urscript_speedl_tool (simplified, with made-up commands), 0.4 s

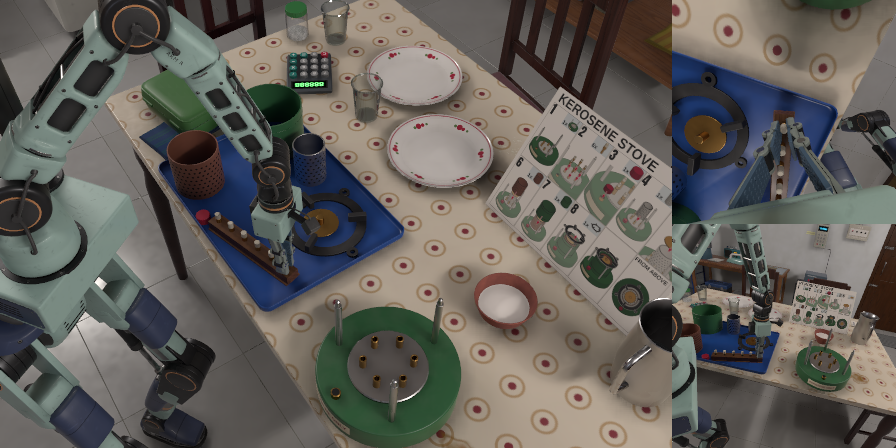R -125 1145 879, 1 100 0, -38 0 -93, 11. Base. Camera 1958, -1 76 65, 100 2 0

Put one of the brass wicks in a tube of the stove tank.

speedl(in_tool([0.002, 0.001, -0.057, 0.00, 0.00, 0.00]), a=5)
rq_move(244)
set_base([0.000, 0.000, 0.000])
